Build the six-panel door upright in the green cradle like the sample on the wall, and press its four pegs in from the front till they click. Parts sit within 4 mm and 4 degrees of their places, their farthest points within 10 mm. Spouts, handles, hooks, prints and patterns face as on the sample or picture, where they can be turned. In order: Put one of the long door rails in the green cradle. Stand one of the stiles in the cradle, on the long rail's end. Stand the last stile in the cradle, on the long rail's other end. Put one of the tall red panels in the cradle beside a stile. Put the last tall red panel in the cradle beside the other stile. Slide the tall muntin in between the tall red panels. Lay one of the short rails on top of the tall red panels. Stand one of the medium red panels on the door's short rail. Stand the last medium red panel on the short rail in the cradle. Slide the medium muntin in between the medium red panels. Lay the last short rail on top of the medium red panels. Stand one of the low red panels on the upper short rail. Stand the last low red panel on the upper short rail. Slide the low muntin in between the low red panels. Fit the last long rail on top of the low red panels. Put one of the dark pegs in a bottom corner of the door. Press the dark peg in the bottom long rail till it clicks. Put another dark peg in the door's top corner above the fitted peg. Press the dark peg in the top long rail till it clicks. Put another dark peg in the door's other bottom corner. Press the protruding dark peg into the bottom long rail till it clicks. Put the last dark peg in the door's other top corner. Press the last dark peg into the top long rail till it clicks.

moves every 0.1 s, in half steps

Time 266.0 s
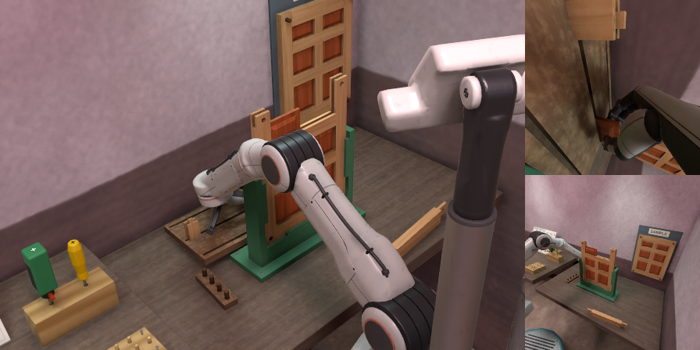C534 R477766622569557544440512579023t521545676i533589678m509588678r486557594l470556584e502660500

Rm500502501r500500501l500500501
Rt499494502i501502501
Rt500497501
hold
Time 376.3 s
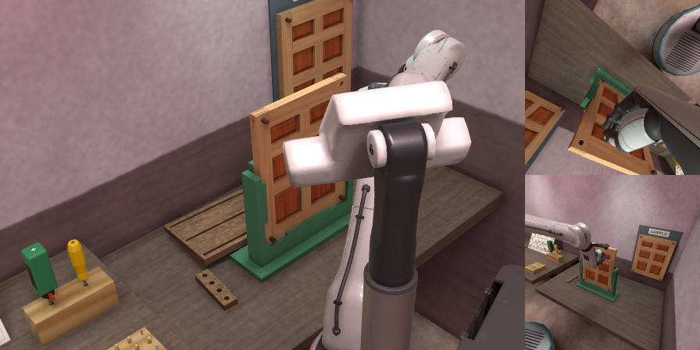C534 R543676591433517572501597478000t521556677i534576678m509578678r485561579l469559572e538627454

R530484538514506520500
R516492524509504512500
R504494511505502507500
R500498504
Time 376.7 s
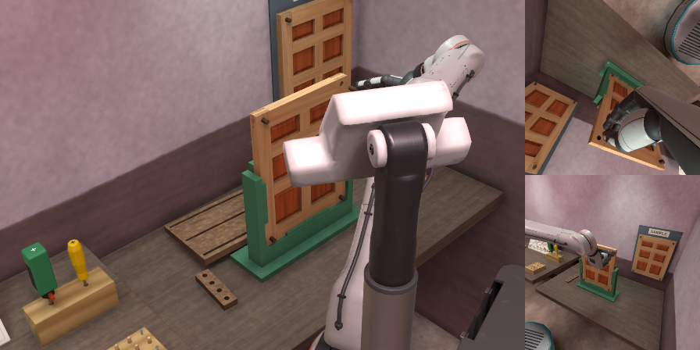C534 R548673597434505575490598485000t521556677i534576678m509578678r485561579l469559572e543631459

hold
hold
hold
hold
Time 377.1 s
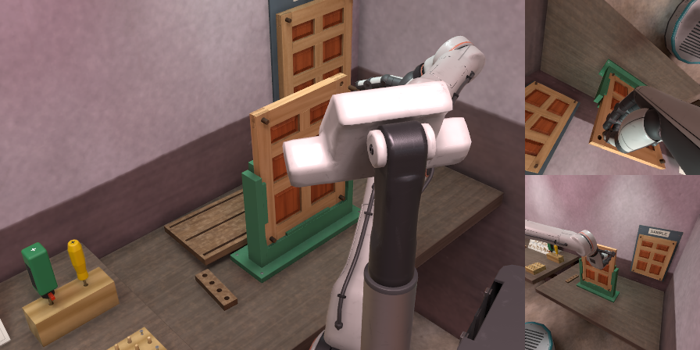C534 R548673597434504575489598485000t521556677i534576678m509578678r485561579l469559572e543631459

hold
hold
R497498497
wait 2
R497500499
hold
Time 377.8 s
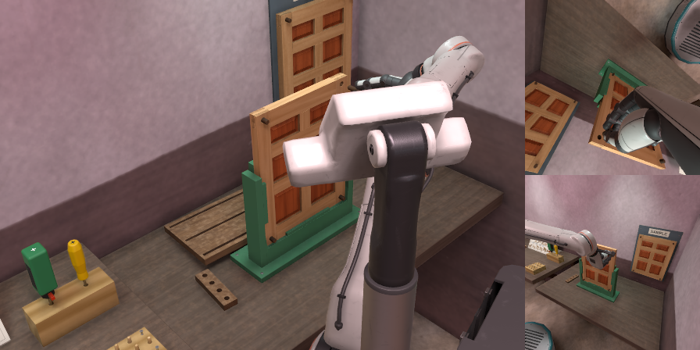C534 R548673597434504575489598485000t521556677i534576678m509578678r485561579l469559572e543631459

R496500501
R490498508500502500500
R484496513502504499500
R482496515
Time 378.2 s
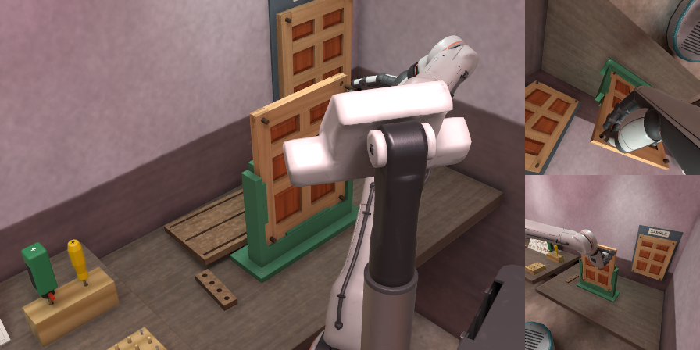C534 R546673599435504576489598485000t521556677i534576678m509578678r485561579l469559572e542631459

R484498515
R487500511
R490496506
hold
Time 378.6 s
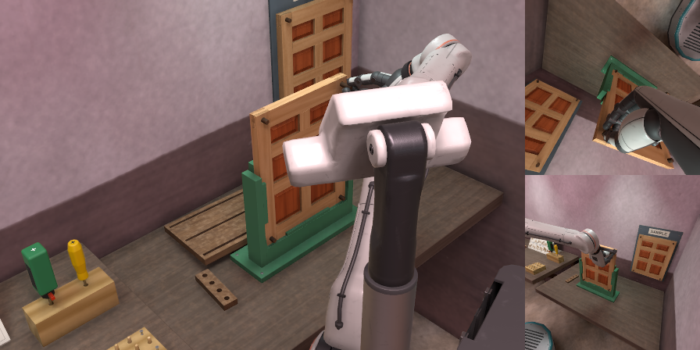C534 R543673602435504576489598486000t521556677i534576678m509578678r485561579l469559572e541632461

hold
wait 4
R501498497
hold
hold
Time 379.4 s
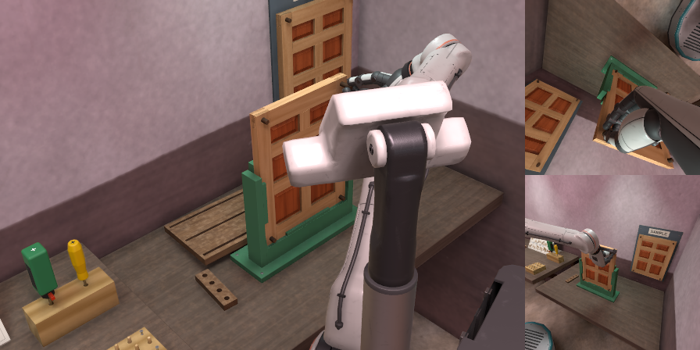C534 R544673602435504576489598486000t521556677i534576678m509578678r485561579l469559572e541632461

hold
R493498505
R489498511
R487500511
R490498508
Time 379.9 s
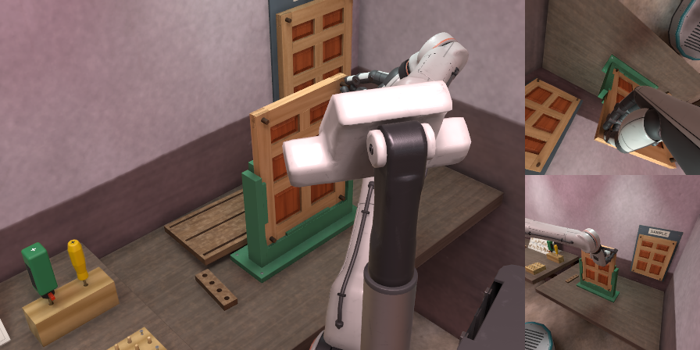C534 R542673604435504576489598486000t521556677i534576678m509578678r485561579l469559572e541633462

R493498503
hold
hold
hold
hold
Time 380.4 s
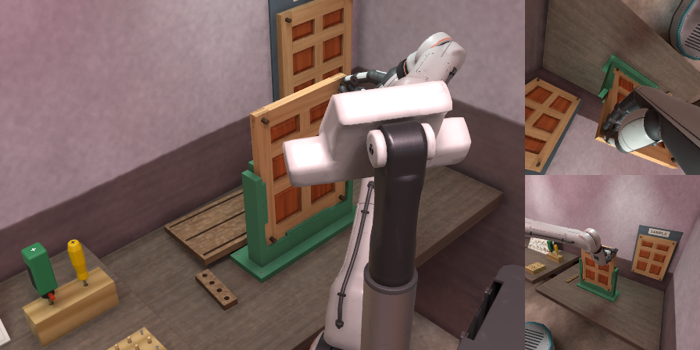C534 R541673605435504576489598486000t521556677i534576678m509578678r485561579l469559572e541633463

Rt501503498i499500499m500500499r500499502l501499502
R499498498t500495500i500507500m500506500r500498506l501499505
Rt500490500i501511500m500510500r501495510l501497510
Rt500488500i500511500m500509500r500497511l501498506
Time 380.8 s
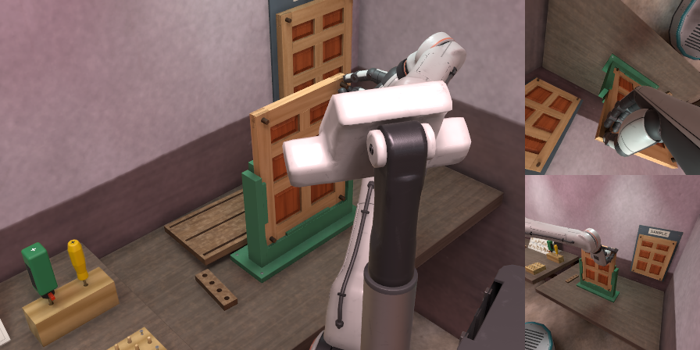C534 R541673605435504576489598486014t521549676i534584678m509585678r486557588l469557580e541633463

Rt500493500i500507500m500505500l500499503
Ri500502500r500500503l500500502
Rr500500502
Rl501500502
Rl501500502
R500498496
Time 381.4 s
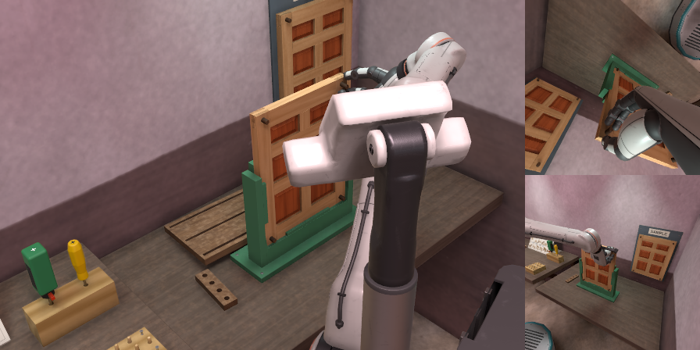C534 R541673605435504576489598486022t521545676i534588678m509588677r486557594l470556584e541633463

R508498486l500499501
R515496477
R510484477497500499500
R502474482494498496500
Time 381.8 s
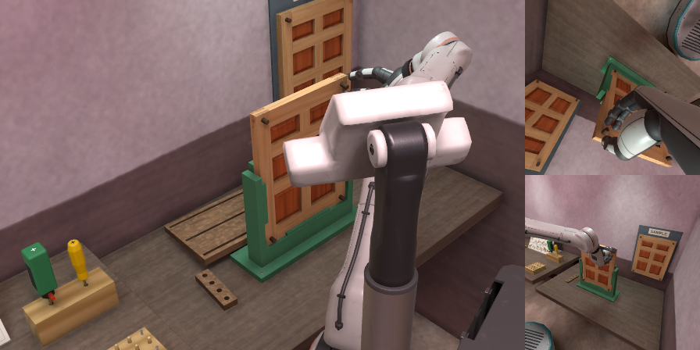C534 R544671601435505576490598485022t521545676i534588678m509588677r486557594l469555584e541631460

R489474494494496496500l501500500
R483482505497496497500
R482492514
R482496515
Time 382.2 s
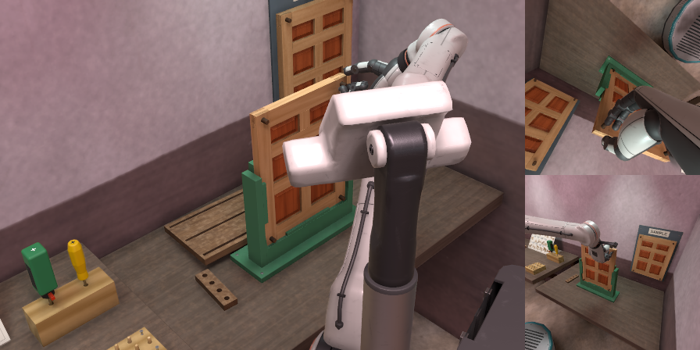C534 R541668602434509574492598482022t521545676i534587677m509588677r486557594l470555584e541632462

R479496519
R475496523i500501501
R472496526503500501500
R467496532
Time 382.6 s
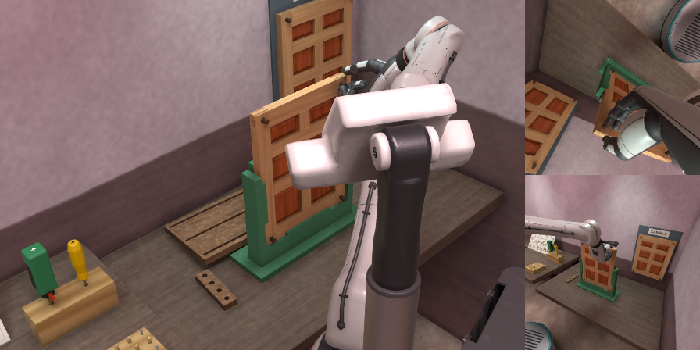C534 R541669603434511575493598480021t521545676i533586677m509588677r486557594l470555584e541633463

Ri501503502
hold
hold
R479496517t500493500i502512502m500507500
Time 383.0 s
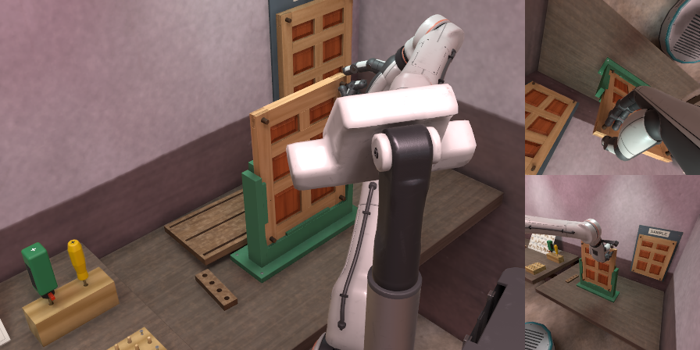C534 R541669603435512575494598479021t521545676i532586677m509588677r486557594l470555584e540634464

R492496501t500488500i503520502m500513500
R513498478t500485500i502527502m500515500
R534498450i502527502
R542474426i499505500
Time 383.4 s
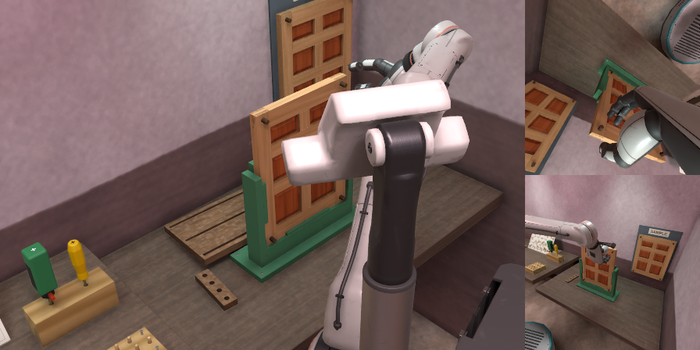C534 R544668598434509575492598481056t521530676i535612679m509603678r486557594l470555584e541630459

R531448415500498500500i499494499
R515436417i499491499
R509434419
R505434425i500498500
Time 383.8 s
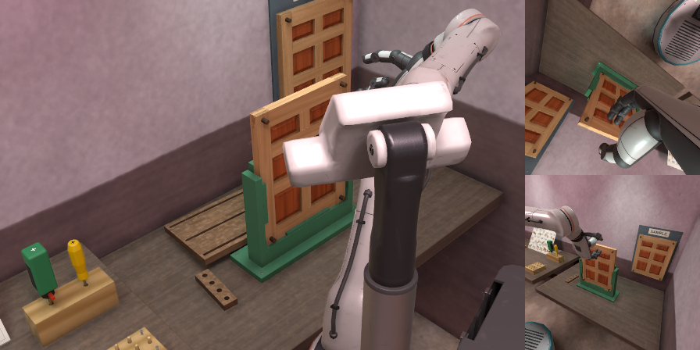C534 R549654578434509575492598482056t521528676i534606678m509605678r486557594l470555584e538622445

R502442435
R499458453500498500500i500499500
R498474468
R498486484
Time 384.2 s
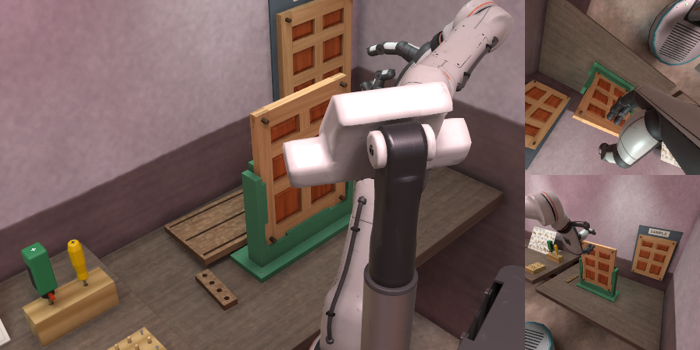C534 R550646569434509575492598482055t521528676i534605678m509605678r486557594l470555584e535619437

R497492493
R497496499500500500500
hold
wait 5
R497500497
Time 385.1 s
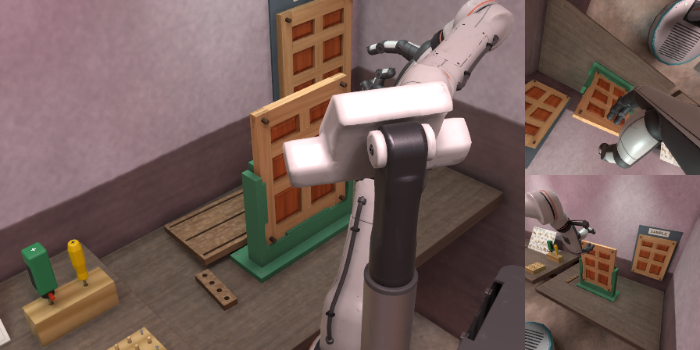C534 R550646569434509575492598482055t521528676i534605678m509605678r486557594l470555584e535619437

hold
hold
hold
hold
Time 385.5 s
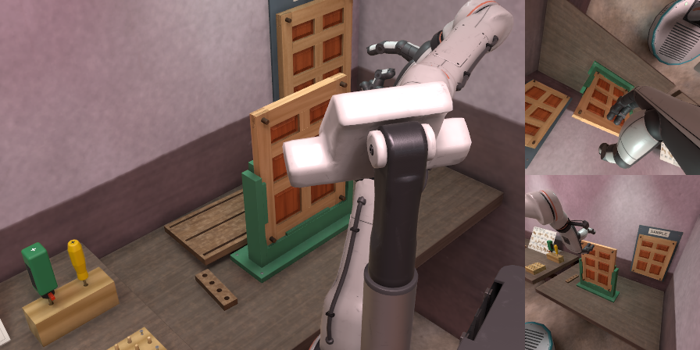C534 R550646569434509575492598482055t521528676i534605678m509605678r486557594l470555584e535619437

hold
hold
hold
hold
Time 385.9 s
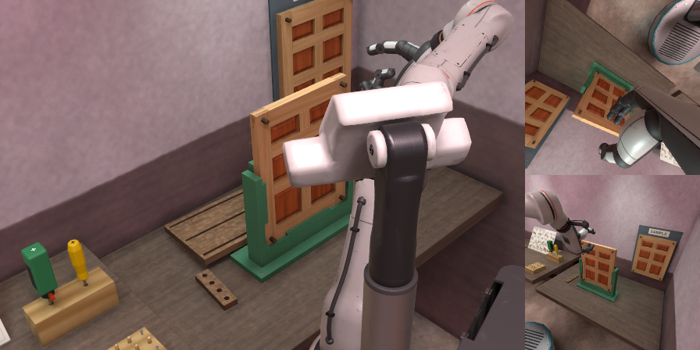C534 R550646569434509575492598482055t521528676i534605678m509605678r486557594l470555584e535619437

done
